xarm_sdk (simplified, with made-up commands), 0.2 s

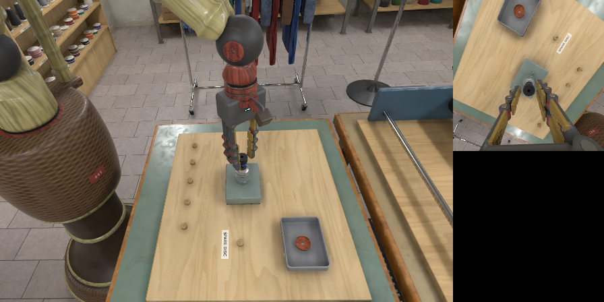R 668 99 135, 0 0 -100, -54 -84 0, 37. Camera 864 -331 623, -34 62 -71, 90 43 -6
arm.set_servo_cartesian([668.5, 98.9, 134.9, 179.9, -0.1, -33.0])
arm.set_gripper_position(241)

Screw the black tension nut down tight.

arm.set_servo_cartesian([667.5, 99.2, 134.1, 179.8, 0.0, -6.5])
arm.set_gripper_position(138)
